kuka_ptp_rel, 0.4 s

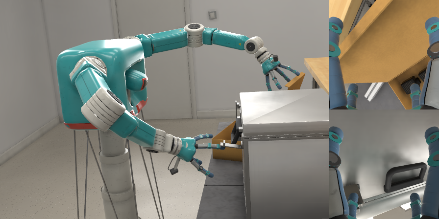R joints 48 76 -94 129 -38 -40 72, 424 -239 203, 79 46 -42, -3 71 71, 126, tips 0 -73 123, 72 0 123, 0 72 123, -72 0 123. L joints 87 53 -92 61 -79 41 -83, 708 307 327, 58 -19 -79, -32 -95 0, 126, tips 0 73 123, 73 0 123, 0 -73 123, -73 0 123. Torso joints 505. Camera 582 -1704 752, -20 95 -25, 98 18 -8

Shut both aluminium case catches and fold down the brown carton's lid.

R: PTP_REL {A1 6.81, A2 3.29, A3 1.14, A4 2.49, A5 9.88, A6 2.59, A7 -3.69}
L: PTP_REL {A1 -0.03, A2 -0.06, A3 0.03, A4 -0.11, A5 0.04, A6 0.02, A7 -0.08}
